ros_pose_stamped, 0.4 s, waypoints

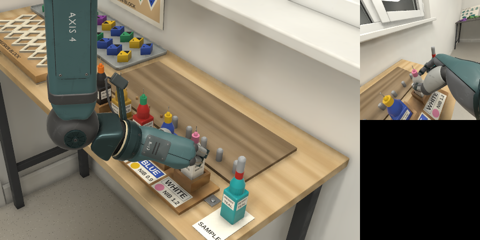R 592 -121 87, 72 36 -59, 44 -90 0, 8, tips 13 32 123, 17 65 126, 7 44 67. Camera 206 -633 606, 46 67 -58, 84 -53 6
pose: {position: {x: 0.5921, y: -0.1212, z: 0.0866}, orientation: {x: -0.869, y: -0.202, z: -0.439, w: 0.104}}
gripper: {position: 0.0078}
thumb: {thumb_x: 0.0130, thumb_y: 0.0317, thumb_z: 0.1233}
index: {index_x: 0.0173, index_y: 0.0649, index_z: 0.1256}
middle: {middle_x: 0.0066, middle_y: 0.0440, middle_z: 0.0669}

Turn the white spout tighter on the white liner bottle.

pose: {position: {x: 0.5920, y: -0.1231, z: 0.0874}, orientation: {x: -0.870, y: -0.201, z: -0.439, w: 0.101}}
gripper: {position: 0.0090}
thumb: {thumb_x: 0.0131, thumb_y: 0.0297, thumb_z: 0.1227}
index: {index_x: 0.0166, index_y: 0.0676, index_z: 0.1253}
middle: {middle_x: 0.0066, middle_y: 0.0441, middle_z: 0.0667}
